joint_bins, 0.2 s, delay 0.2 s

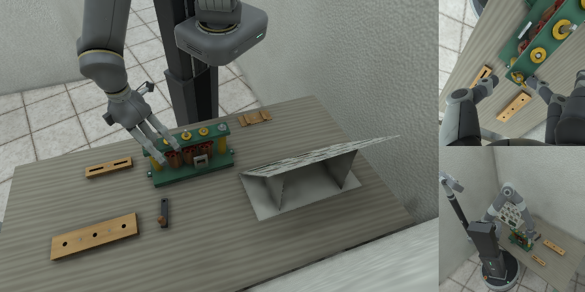R joints 58 30 -30 129 27 34 -131, 103 -403 213, 3 1 -100, 100 9 3, 57, tips 0 -40 176, 30 124 157, 0 41 178, -30 125 157. Torso joints 878. Base. Camera 565 -550 781, -38 42 -83, 74 67 0

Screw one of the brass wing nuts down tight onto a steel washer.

128 128 128 128 128 128 128 88 128 129 128 128 128 128 128 125 128 128 128 128 128 128 128 128
